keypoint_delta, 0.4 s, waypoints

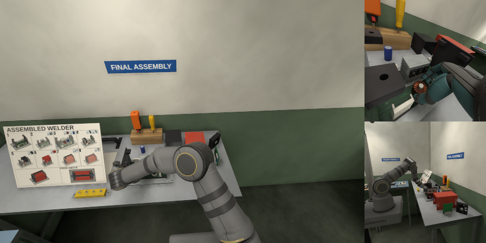R -186 667 416, -21 92 33, 82 -2 58, 41, tips 13 13 105, 18 66 105, 3 66 105. Base. Camera 713, 0 64 77, 100 0 0

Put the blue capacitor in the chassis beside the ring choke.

R511448491502506475498504494t500499500i500500500m500500500 B500500500
